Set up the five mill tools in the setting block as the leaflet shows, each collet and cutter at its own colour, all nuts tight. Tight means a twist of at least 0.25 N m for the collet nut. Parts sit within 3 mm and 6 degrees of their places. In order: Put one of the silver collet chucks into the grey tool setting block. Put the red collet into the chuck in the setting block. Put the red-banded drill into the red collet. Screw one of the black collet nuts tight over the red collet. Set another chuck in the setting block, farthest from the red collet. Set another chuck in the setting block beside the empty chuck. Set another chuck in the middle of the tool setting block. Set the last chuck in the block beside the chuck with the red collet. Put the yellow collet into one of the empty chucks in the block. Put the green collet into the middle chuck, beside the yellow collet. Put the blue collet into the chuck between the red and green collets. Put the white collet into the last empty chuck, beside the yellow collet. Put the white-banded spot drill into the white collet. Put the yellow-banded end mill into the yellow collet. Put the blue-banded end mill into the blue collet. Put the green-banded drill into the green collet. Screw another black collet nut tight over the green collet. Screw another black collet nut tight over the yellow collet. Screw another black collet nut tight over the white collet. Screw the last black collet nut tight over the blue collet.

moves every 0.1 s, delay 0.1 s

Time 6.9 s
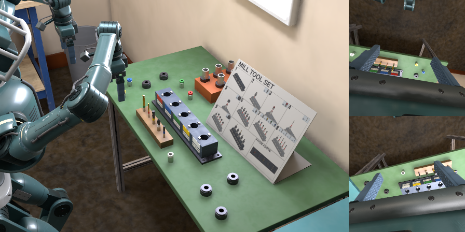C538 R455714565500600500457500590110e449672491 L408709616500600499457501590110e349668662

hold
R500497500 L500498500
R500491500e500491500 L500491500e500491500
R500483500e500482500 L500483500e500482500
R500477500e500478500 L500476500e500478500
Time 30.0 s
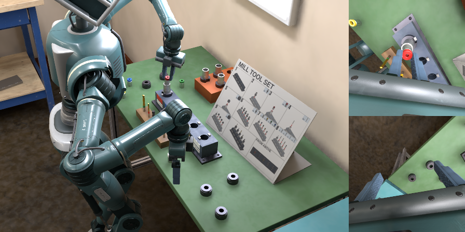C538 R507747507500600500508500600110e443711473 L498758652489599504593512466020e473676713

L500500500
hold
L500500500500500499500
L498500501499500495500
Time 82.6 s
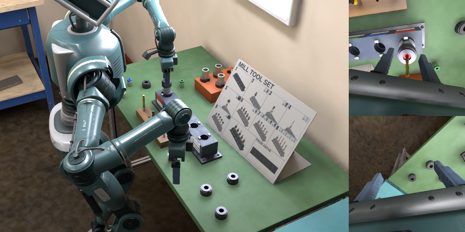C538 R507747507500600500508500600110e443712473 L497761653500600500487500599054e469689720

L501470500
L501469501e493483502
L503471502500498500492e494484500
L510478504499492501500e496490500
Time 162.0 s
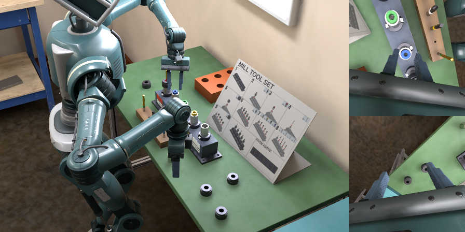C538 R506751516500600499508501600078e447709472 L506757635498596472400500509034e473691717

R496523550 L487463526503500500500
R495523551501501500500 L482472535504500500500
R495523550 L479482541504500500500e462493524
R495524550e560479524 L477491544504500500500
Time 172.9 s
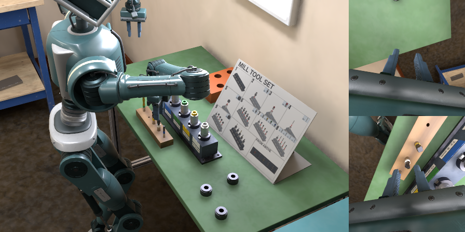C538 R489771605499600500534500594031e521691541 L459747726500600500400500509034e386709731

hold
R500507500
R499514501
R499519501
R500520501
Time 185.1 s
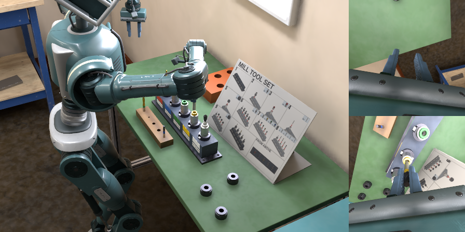C538 R524749600500600500534500594011e516681527 L459747726500600500400500509034e386709731

hold
hold
R498503501
R496506501
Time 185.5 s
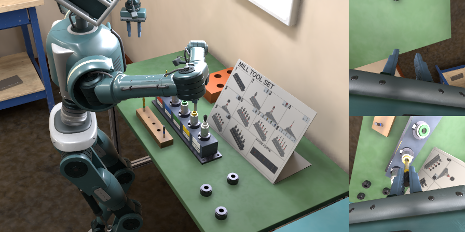C538 R524749600500600500534500594011e516681527 L459747726500600500400500509034e386709731

R497508500
R499508500
hold
hold
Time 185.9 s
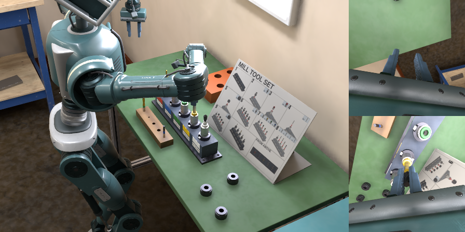C538 R523752600500600500534500594011e516682527 L459747726500600500400500509034e386709731

R500500500
hold
R500501500
R500506500
R500511500
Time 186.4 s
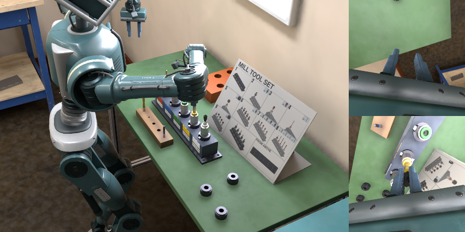C538 R523753600500600500534500594011e516683527 L459747726500600500400500509034e386709731

R500514500
R500514500
R500514500
R500512500
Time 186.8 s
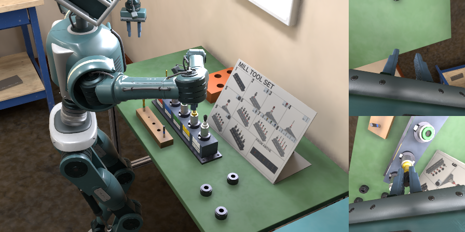C538 R523758600500600500534500594011e517685528 L459747726500600500400500509034e386709731

R500507500
hold
hold
R500502500
R500500500500500500513
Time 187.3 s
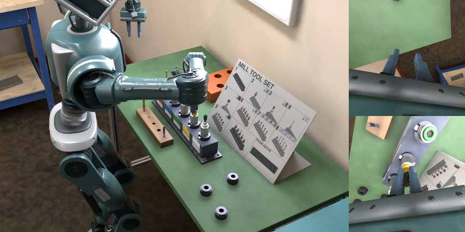C538 R523761600500600500534500594011e517687528 L459747726500600500400500509034e386709731

hold
hold
hold
R500498500
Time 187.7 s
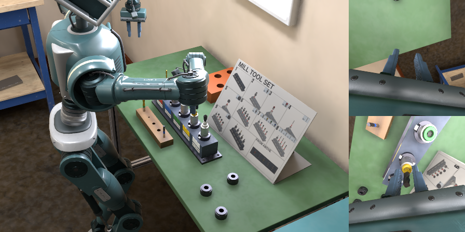C538 R523761600500600500534500594024e517687528 L459747726500600500400500509034e386709731

R500491500e498491499
R500482500
R500474500
R498470499500500500503
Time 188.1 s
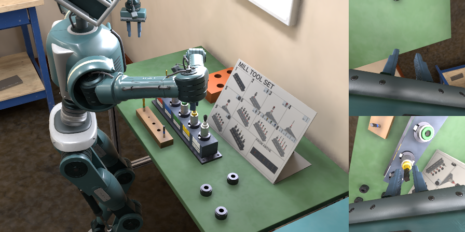C538 R523755600500600500534500594024e517684528 L459747726500600500400500509034e386709731

R486476497
R472486495
R462502492
R458515491
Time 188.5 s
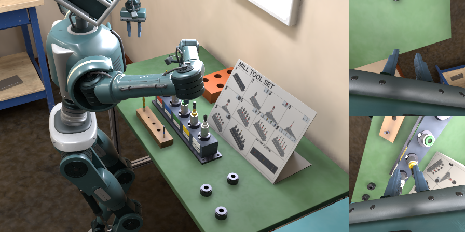C538 R515747598501600500534500594027e515679525 L459747726500600500400500509034e386709731

R459525491e501504501
R464530492
R472535494
R481538496
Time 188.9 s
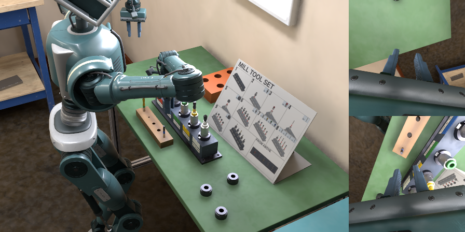C538 R498758595501600500534500594027e515681525 L459747726500600500400500509034e386709731

R490532498
R496522499
R499511500
R500504500
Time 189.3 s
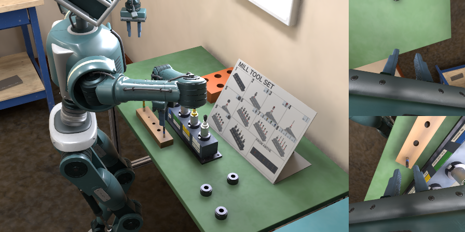C538 R494771594500600500534500594027e518689528 L459747726500600500400500509034e386709731

hold
hold
R499506501
R499514501
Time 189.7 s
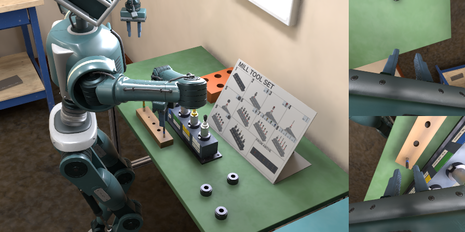C538 R495771594500600500534500594027e518690528 L459747726500600500400500509034e386709731

R499519501
R500521500
R500519500
R500516500e502506504
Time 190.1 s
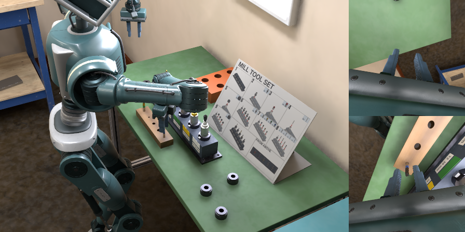C538 R494780594500600500534500594027e519695530 L459747726500600500400500509034e386709731

R500510500e501503504
R500505500
hold
hold
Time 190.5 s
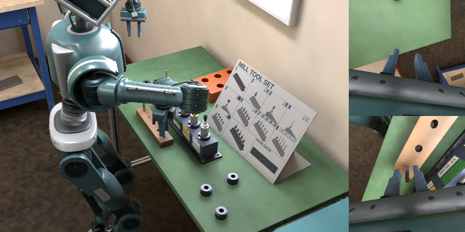C538 R494784594500600500534500594027e519697531 L459747726500600500400500509034e386709731

R500500500500500500473
hold
hold
hold
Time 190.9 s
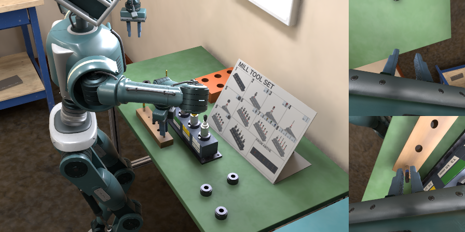C538 R494784594500600500534500594011e519697531 L459747726500600500400500509034e386709731

hold
hold
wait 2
R500495500
R500488500
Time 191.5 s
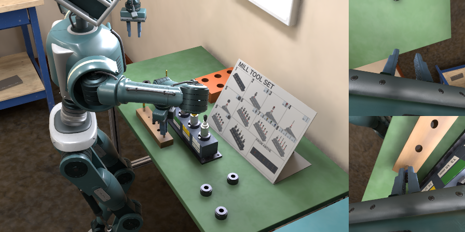C538 R494783594500600500534500594007e519697531 L459747726500600500400500509034e386709731

R500482500
R500478502
R503473510
R506468519
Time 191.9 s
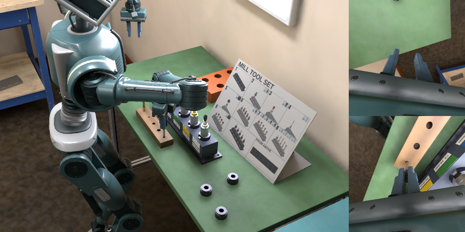C538 R494775595500600500534500594007e519693530 L459747726500600500400500509034e386709731

R508467528
R509470534
R510472538
R511474539e500486532
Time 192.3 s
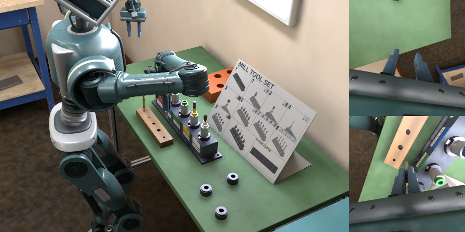C538 R498761608500600500534500594007e519686538 L459747726500600500400500509034e386709731

R511475539500500500500
R511476540
R511480539
R511485537
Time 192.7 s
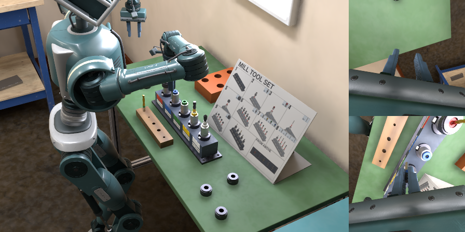C538 R503750625500600499534501594007e519681552 L459747726500600500400500509034e386709731

R508495528
R505504517
R502505507
R501503502
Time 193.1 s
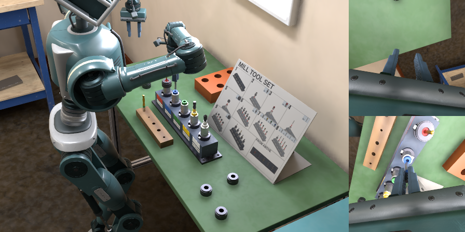C538 R506749635500600499534501594007e518681563 L459747726500600500400500509034e386709731

R500501500
hold
hold
R499503500
R498506499
